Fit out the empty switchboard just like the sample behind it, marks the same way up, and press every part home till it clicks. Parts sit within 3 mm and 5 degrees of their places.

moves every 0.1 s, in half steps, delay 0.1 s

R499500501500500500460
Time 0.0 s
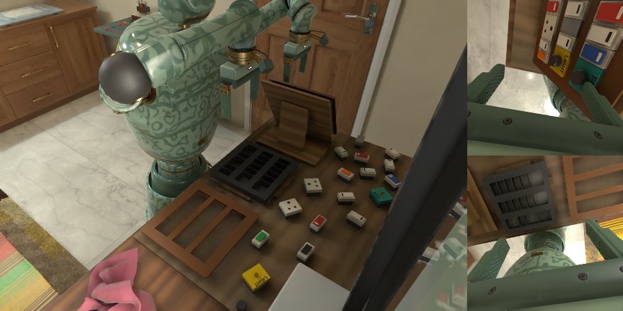C540 R503609429500600500441500419110e450564381 L552626511500600500441500419110e554579584

R507506499500508500460
R520520498500520500460 L499498501
R538538497500528500477
R557554497500530500500
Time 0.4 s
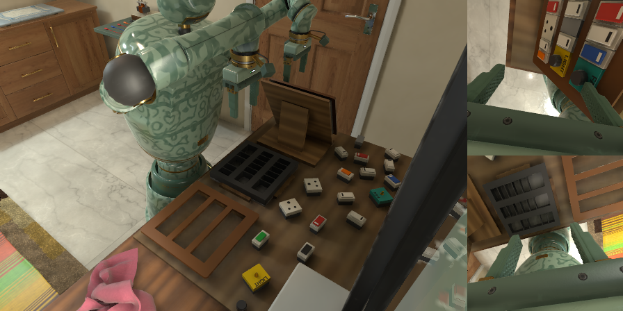C540 R506612429499600500434500425058e451565381 L552626511500600500441500419110e554579584

R572568496500530500500
R582578495500530497500
R587582494500530497500
R587582491500530497500
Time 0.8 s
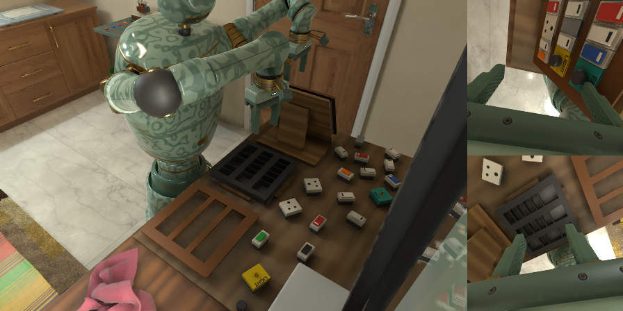C540 R522627427499600500419499442057e463572384 L552626511501600500441500419110e554579584

R588582492499530499500
R587582494499530499500
R587584494500530497500
R584586493500530497500
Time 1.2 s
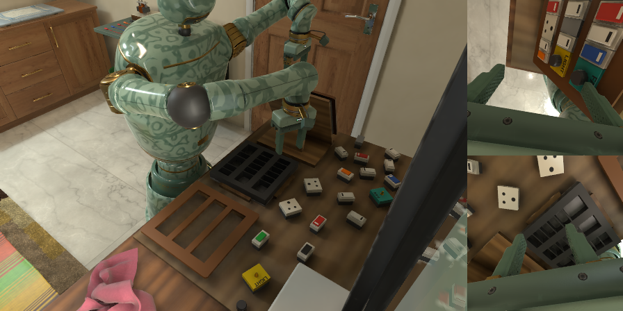C540 R540645426499600500408499461057e476583390 L552626511501600500441500419110e554579584

R581586493500530497500
R574580494500530497500
R555570495500530497500
R540558496497530497500
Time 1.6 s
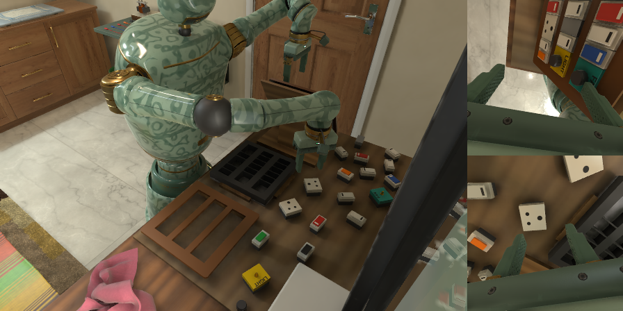C540 R556662424499600500402499482057e487596400 L552626511501600500441500419110e554579584

R524542497497522497500
R510528499500510497500
R503516500
hold
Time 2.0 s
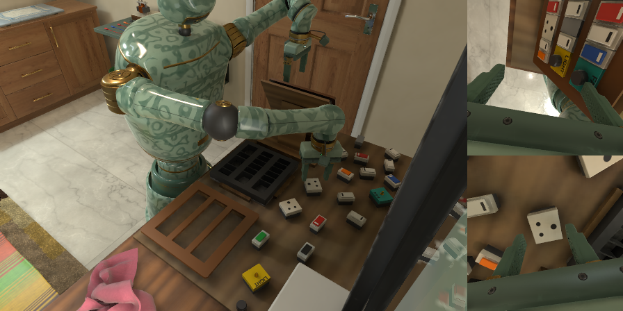C540 R560671424499600500400499495057e491603406 L552626511500600500441500419110e554579584

hold
hold
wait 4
R494510500
R494524500497500500500
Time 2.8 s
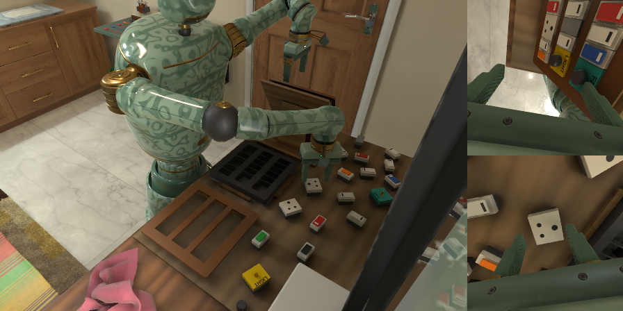C540 R560671424500600500400500495057e491604406 L552626511500600500441500419110e554579584

R494530500
R499528501
R500520500
R499512501
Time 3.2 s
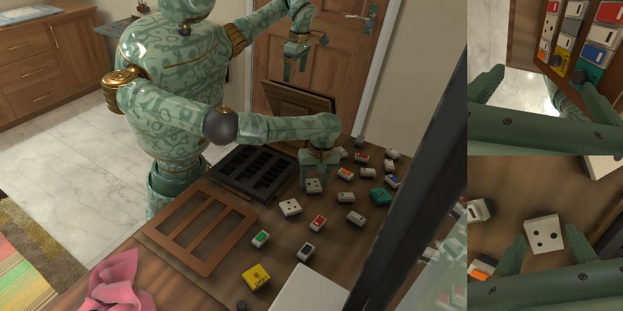C540 R560677424500600499400500494057e491607406 L552626511500600500441500419110e554579584

hold
hold
hold
R500498500500500500460
R500498500500500500460
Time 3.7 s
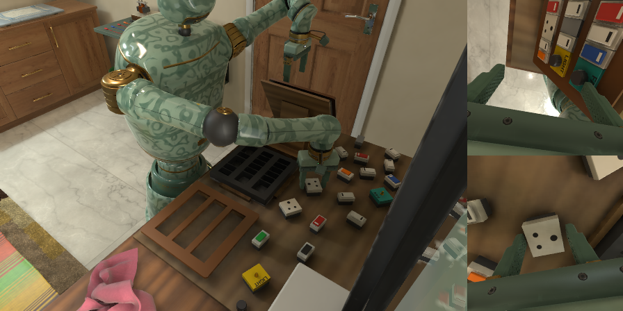C540 R560678424500600499400500494057e491608406 L552626511500600500441500419110e554579584

R500498500500500500460
R500500500500500500490
R499488501500500500490
R496470501500500500490
R493454504500512500500
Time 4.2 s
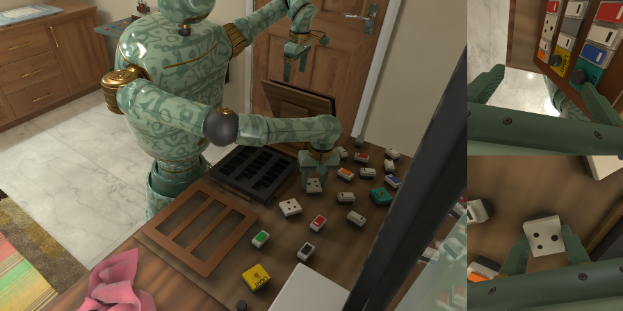C540 R560678424500600499400500494045e491607406 L552626511500600500441500419110e554579584

R487444509500532500500
R479442519500560500500
R472446526500586500500e487480480
R463456534501602501500
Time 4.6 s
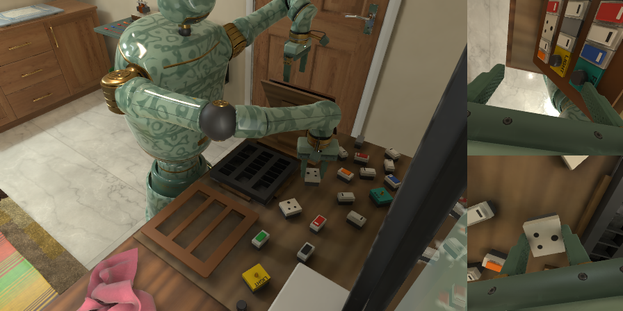C540 R557667426500600499402500518045e490601403 L552626511500600500441500419110e554579584

R458468537501606501500
R455476539500606500500
R453482541500608500500
R450486543501608501500
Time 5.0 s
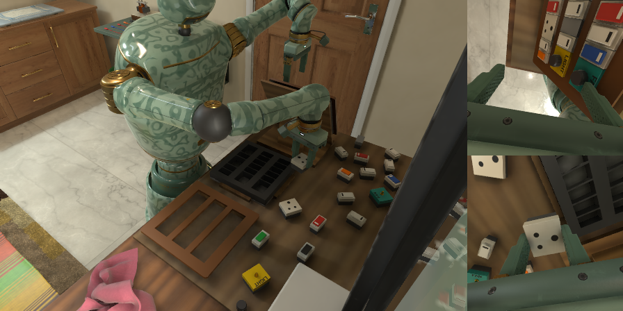C540 R549660433500600499441501581045e486599398 L552626511500600500441500419110e554579584

R452490545501608501500e492524488
R450496546501608501500
R450500543500608500500
R450500543500608500500
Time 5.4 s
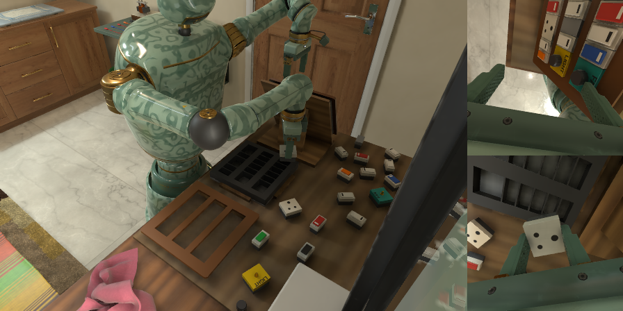C540 R539657443500600500516500599045e485603395 L552626511500600500441500419110e554579584

R452500545500606500500
R452500545501606501500
R450502543501608501500e504548513
R450506543501608501500e505546514
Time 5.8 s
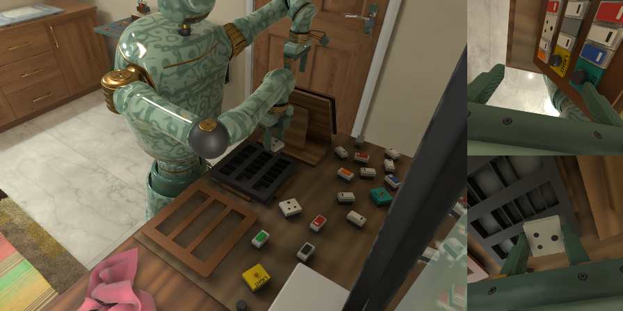C540 R529658452500600500581500558045e484610396 L552626511500600500441500419110e554579584

R452508545500608500500e506526516
R452512545500604500500e508518517
R452516545501596501500e508518517
R458526537501580501500e505528517
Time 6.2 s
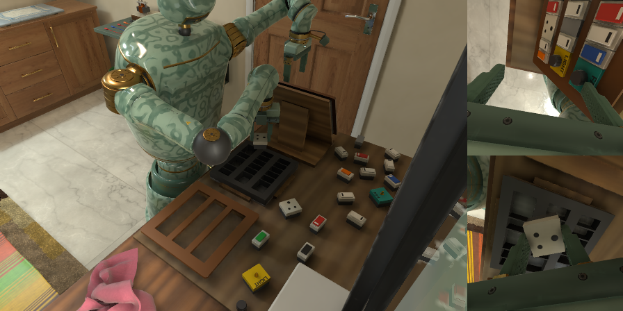C540 R519659461501600499599499484045e485617399 L552626511500600500441500419110e554579584

R468534527501560501500
R478534518501536501500
R490528509
R497518503
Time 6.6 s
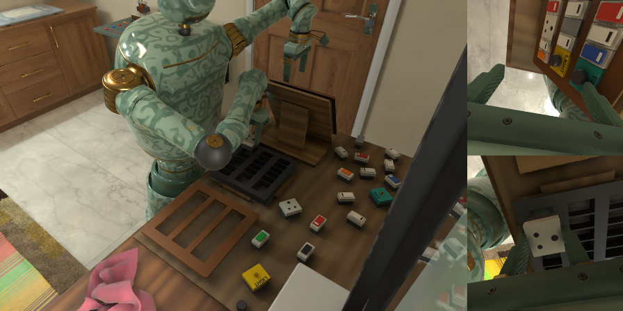C540 R512666468500600500582500442045e486624402 L552626511500600500441500419110e554579584

hold
hold
hold
R500500500500502500500
R501502501
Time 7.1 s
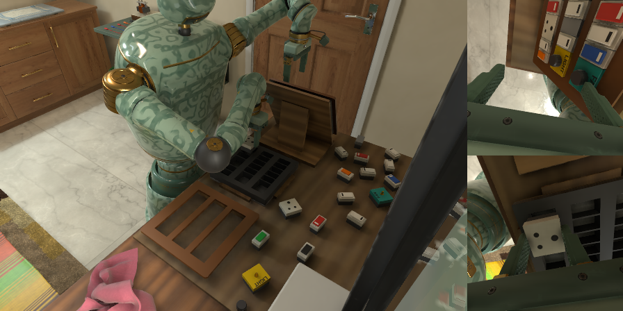C540 R511668468500600500581500442045e485626402 L552626511500600500441500419110e554579584

R501506504
R500508503
R500508500
R500508500
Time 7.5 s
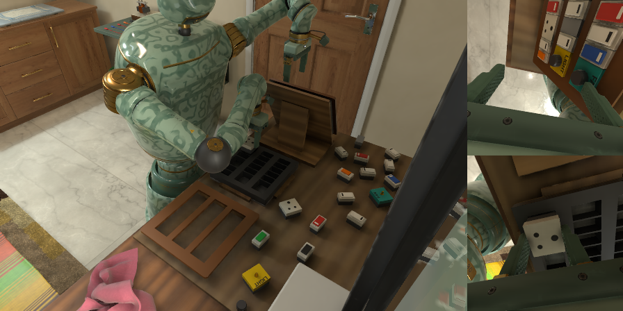C540 R512669468500600500581500441045e485627402 L552626511500600500441500419110e554579584

R500510500
R499512501
R500512500
R500510500
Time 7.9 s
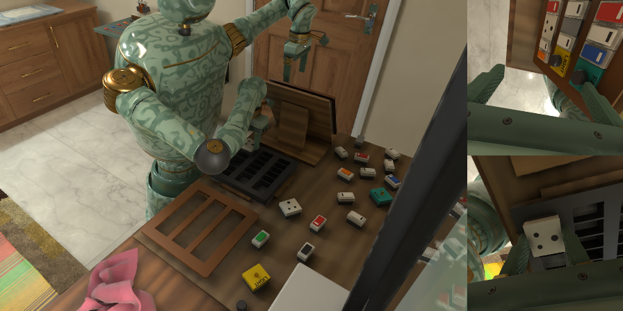C540 R512672468500600500581500441045e485628402 L552626511500600500441500419110e554579584

R500510500
R499510501
R497510500
R499510499
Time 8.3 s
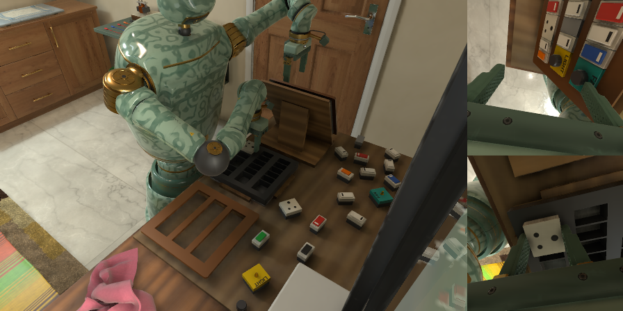C540 R512674468500600500581500441045e484630403 L552626511500600500441500419110e554579584

R500510500
R500516500
R500520500
R500524500
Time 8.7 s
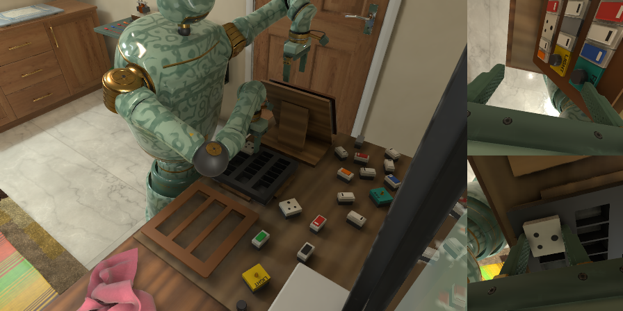C540 R512675468500600500581500441045e484630402 L552626511501600500441500419110e554579584

R500522500
R500500500
hold
hold
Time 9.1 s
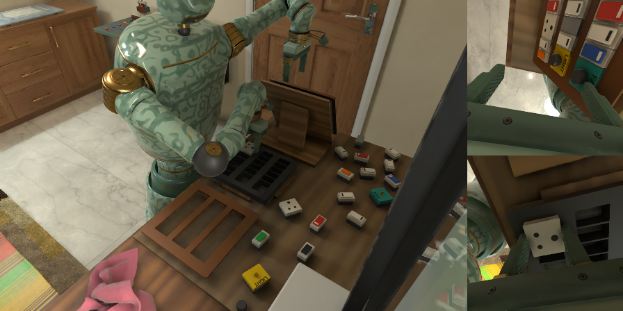C540 R512675468500600500581500441045e484630402 L552626511500600500441500419110e554579584

hold
hold
hold
R500500500499500499512
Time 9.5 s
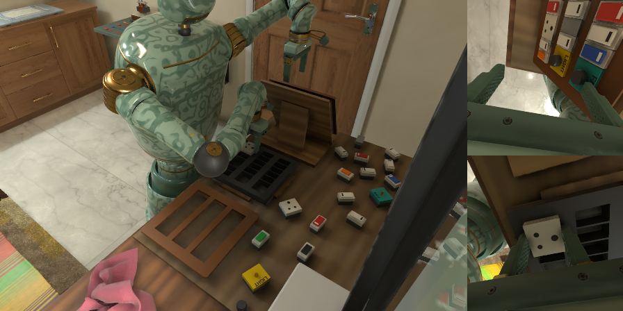C540 R512675468500600500581500441045e484630402 L552626511500600500441500419110e554579584

hold
hold
hold
R499492501
R499476501501500501500
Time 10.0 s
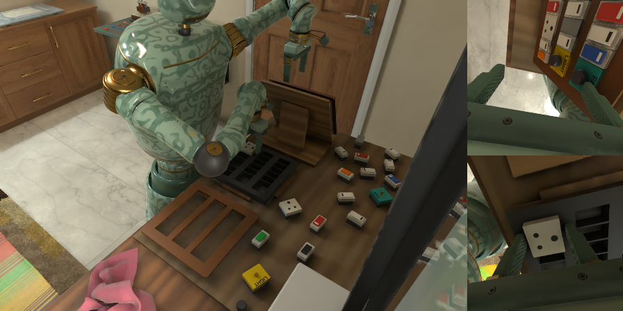C540 R512675468500600500581499441057e484630402 L552626511500600500441500419110e554579584

R502460490501492501500
R514454465500470500500
R524460440500446500500
R531474425500422500500
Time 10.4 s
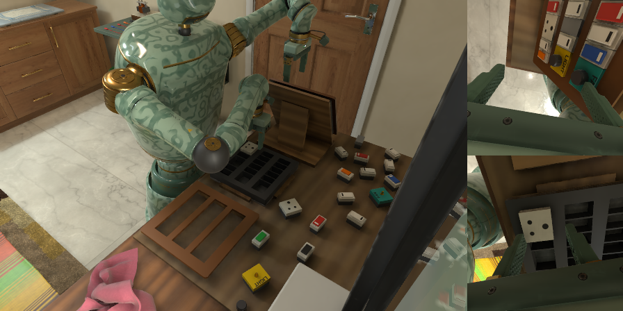C540 R514667464500600500588500453057e484624400 L552626511500600500441500419110e554579584

R534486416499404501500
R534494416499398501500
R535496414500396500500
R535496414499396499500
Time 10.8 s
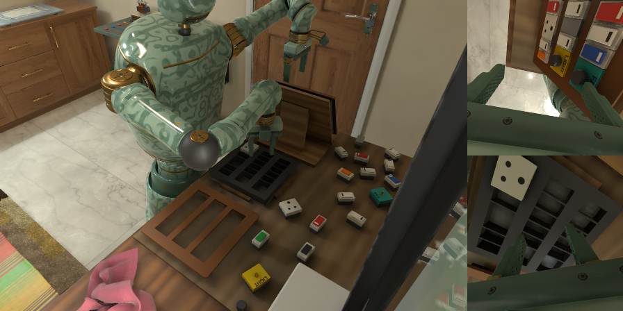C540 R521665446499600500598501520057e479613390 L552626511500600500441500419110e554579584

R533498415499398499500
R536498415500396500500
R536500415500398500500
R536500415500396497500
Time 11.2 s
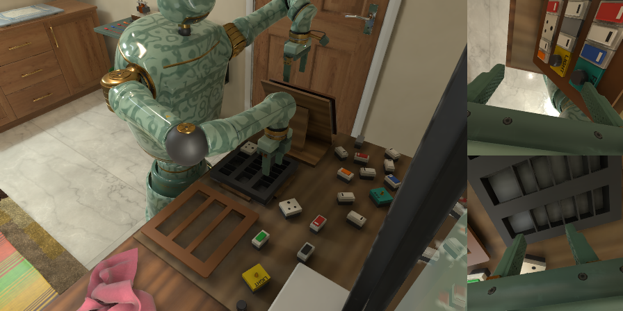C540 R529665428499600500557501582057e473604384 L552626511500600500441500419110e554579584

R534502416500400497500
R534506416499404499500
R531512422499416499500
R525518436500436500500
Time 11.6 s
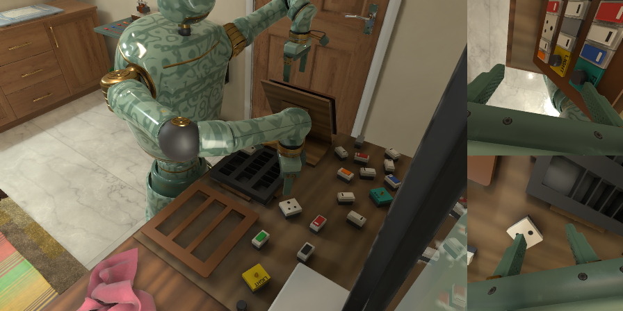C540 R536666410500600499490500600057e471599382 L552626511500600500441500419110e554579584

R517522457500458500500
R508522479499480499500
R502518493
hold
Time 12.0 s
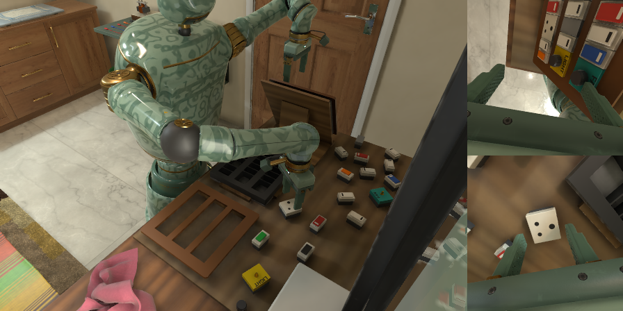C540 R539670402500600500465500594057e471600382 L552626511500600500441500419110e554579584

hold
hold
R499512501
R499526501
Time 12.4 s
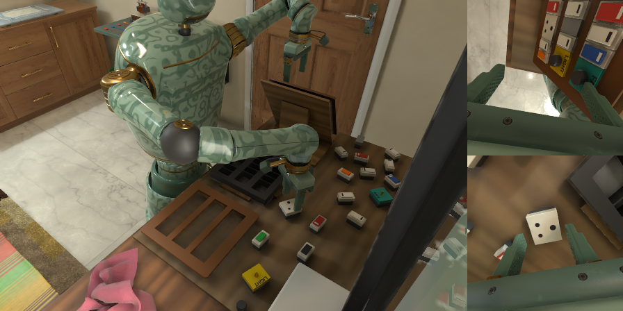C540 R539671402500600499465501594057e471601382 L552626511500600500441500419110e554579584

R499530501
R500528500
R500520500
R499512501
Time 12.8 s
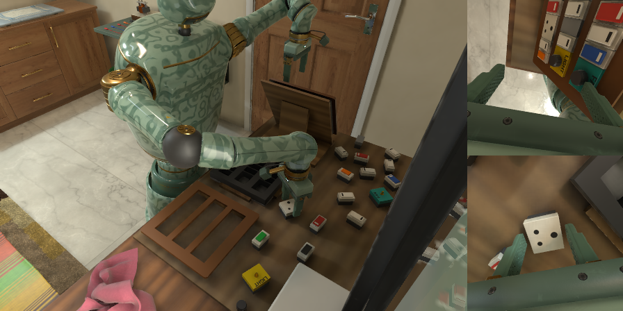C540 R539678402500600499465501594057e472604382 L552626511500600500441500419110e554579584

hold
hold
hold
R499498499500500500460
R499498499500500500460
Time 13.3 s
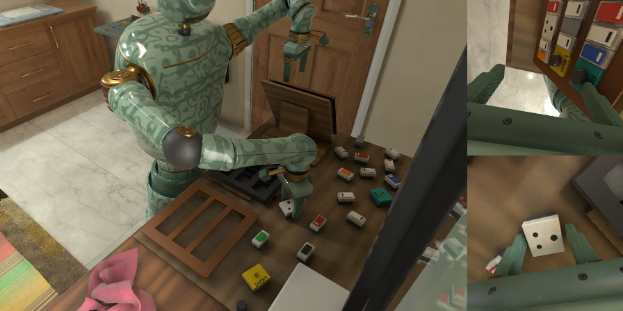C540 R539679402500600499465501594057e472605382 L552626511500600500441500419110e554579584

R500498500500500500460
R500498500500500500490
R499490501500500500490
R497472503500500500490
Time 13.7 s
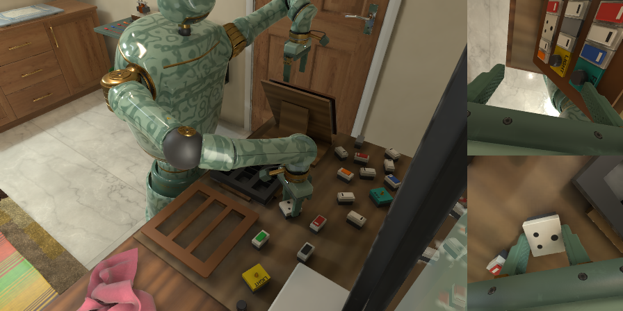C540 R539678402500600499465500594045e472605382 L552626511500600500441500419110e554579584

R494450511500512500500
R485432522500532500500
R472428534500558500500
R458440549501584501500e479484486
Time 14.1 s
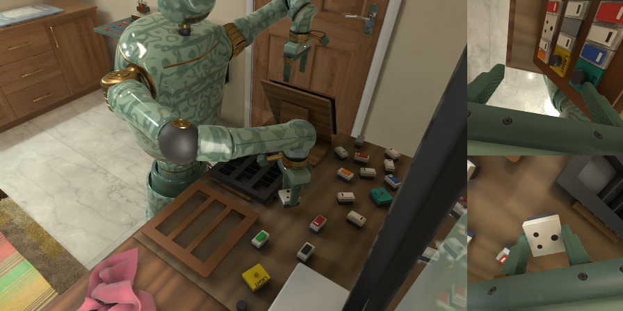C540 R537667405500600499480501598045e470600381 L552626511500600500441500419110e554579584

R451456562501598501500
R446470569501604501500
R443482571501604501500
R442492573501602501500
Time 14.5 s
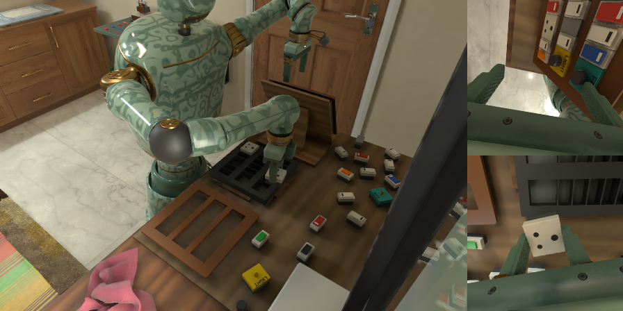C540 R527658418501600499549500587045e467598379 L552626511500600500441500419110e554579584

R442498573501602501500
R442500573501604501500
R442504576501604501500
R442508576501604501500
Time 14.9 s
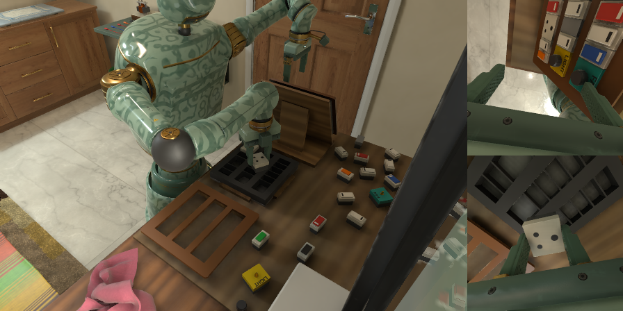C540 R515658433501600499595500530045e467603379 L552626511500600500441500419110e554579584

R442512573501600501500
R443520571501594501500e526562528
R452530560501578501500e521564529
R467536541500558500500e512556525
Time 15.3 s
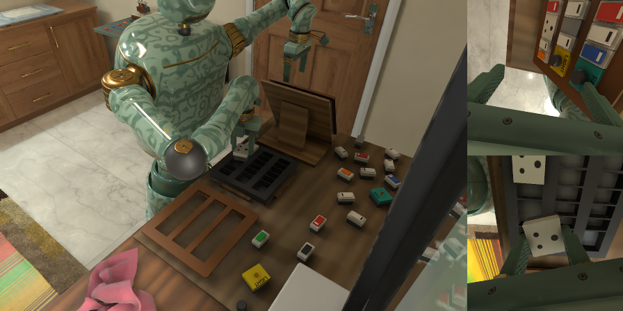C540 R503661448500600500592500461045e472614383 L552626511500600500441500419110e554579584

R481534523500536500500
R491528511500516500500
R497518503
hold
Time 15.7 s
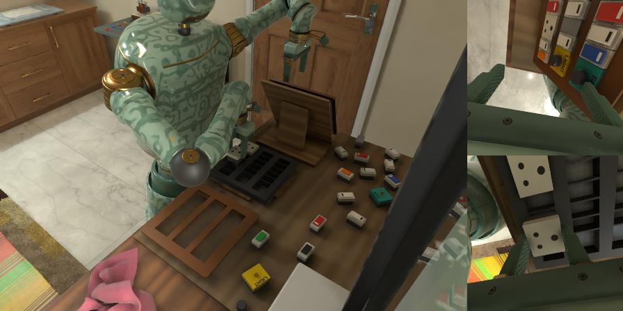C540 R500668453500600499581500441045e473623387 L552626511500600500441500419110e554579584

hold
hold
R500502500
R500506500501500501500
R500508500
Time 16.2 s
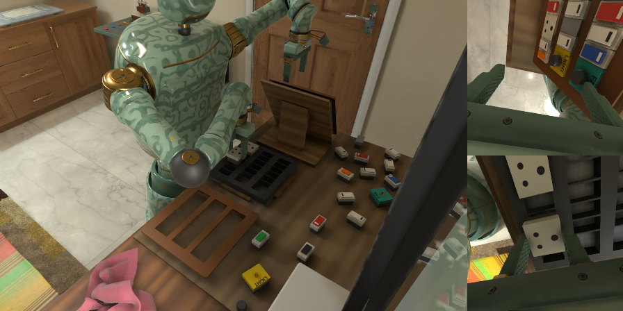C540 R500669453500600499581500441045e473624387 L552626511500600500441500419110e554579584

hold
R497504500
R497508500
R499510501
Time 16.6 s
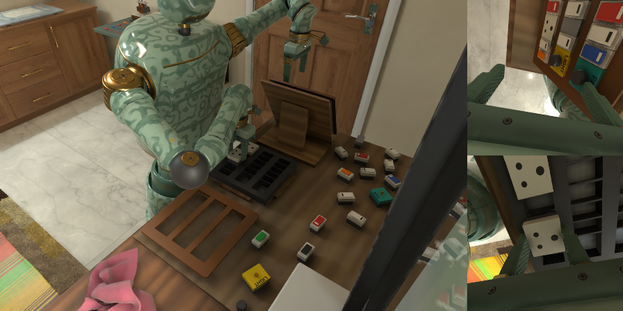C540 R500670452499600500581500441045e472625387 L552626511500600500441500419110e554579584

R500510500
R500512500
R500512500
R500510500
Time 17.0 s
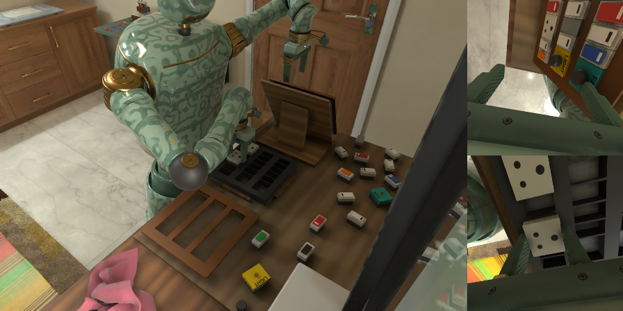C540 R500673452499600500581501441045e472626387 L552626511500600500441500419110e554579584

R499510501
R499510501
R499510501
R500512500
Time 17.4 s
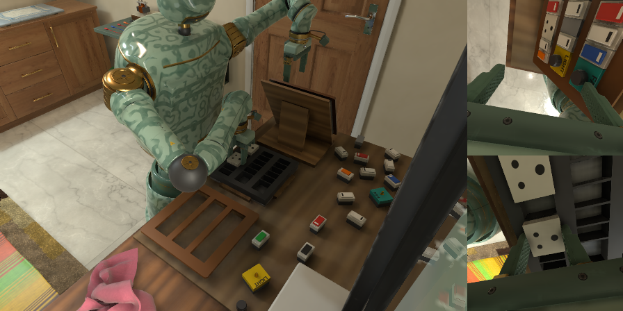C540 R500675453499600500581500441045e471628387 L552626511500600500441500419110e554579584

R500516500
R500520500
R500524500
R500500500
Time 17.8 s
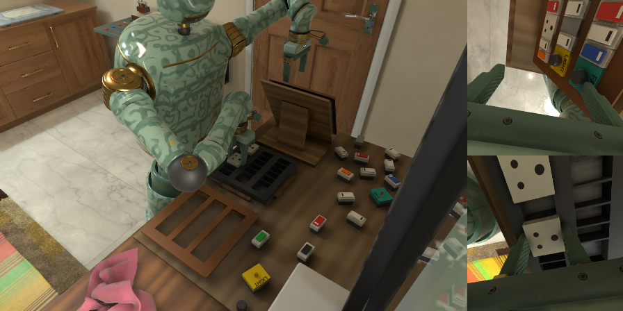C540 R500675452499600500581500441045e471628387 L552626511501600500441500419110e554579584

hold
hold
hold
hold
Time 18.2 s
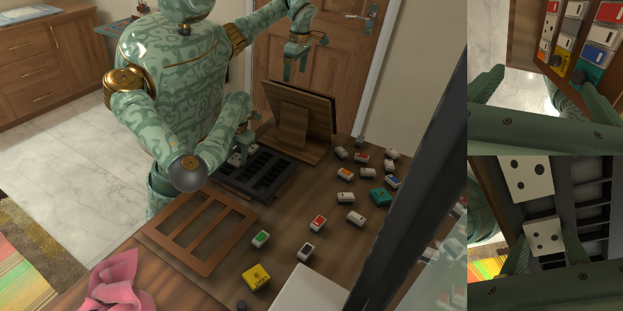C540 R500675452499600500581500441045e471628387 L552626511500600500441500419110e554579584

hold
R500500500500500500512
hold
hold
R499488501
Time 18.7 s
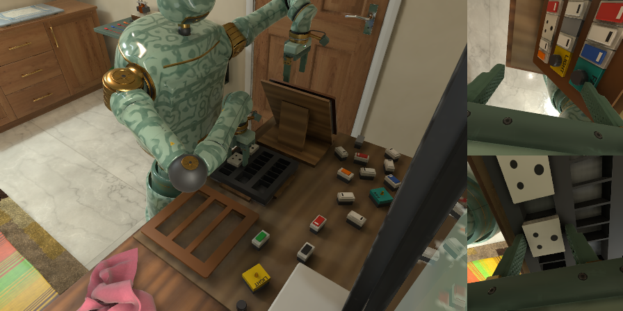C540 R500675452499600500581500441057e471628387 L552626511500600500441500419110e554579584

R497470500
R502456482500486500500
R509452451500464500500
R516462417500448500500
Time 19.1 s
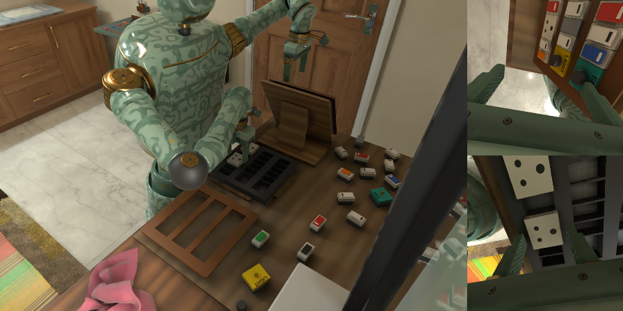C540 R500670451499600500583500444057e471624386 L552626511500600500441500419110e554579584

R521476390500442500500
R525488376500440500500
R525494371500440500500
R526498372499440499500
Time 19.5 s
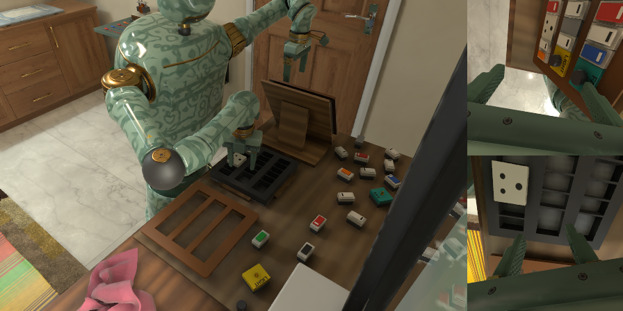C540 R505665430499600500598501482057e459613374 L552626511500600500441500419110e554579584

R526498372499440499500
R525500374499438499500
R525502371497438500500
R523506381497440500500
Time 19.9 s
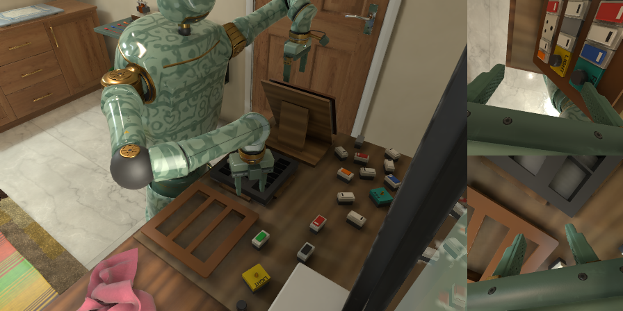C540 R510664402499600500597500526057e446606369 L552626511500600500441500419110e554579584

R523508392499440499500
R518514413499444499500
R512520437499452499500
R509524462497466500500
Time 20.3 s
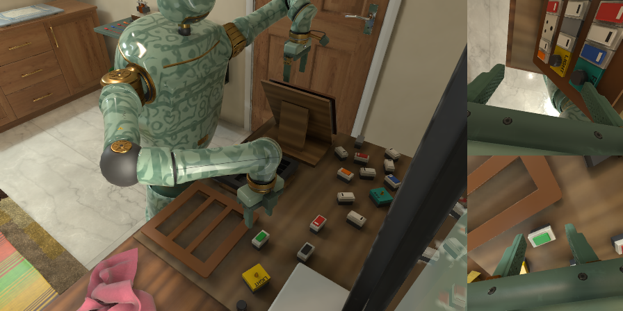C540 R515666379499600500577500564057e444603368 L552626511500600500441500419110e554579584

R505522485
R502516496
hold
hold
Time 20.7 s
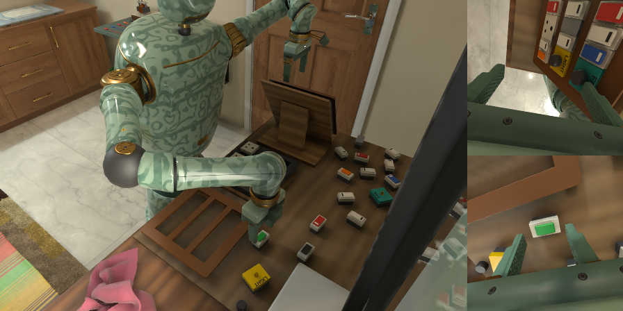C540 R516671374499600499567501575057e445605368 L552626511500600500441500419110e554579584

R499500501
R498512504
R498524504
R499530501
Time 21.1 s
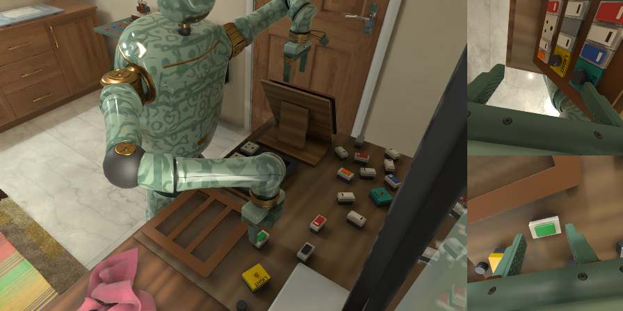C540 R516672374499600499567501574057e445606368 L552626511500600500441500419110e554579584

R500528500
R500520500
R500510500
R499504501
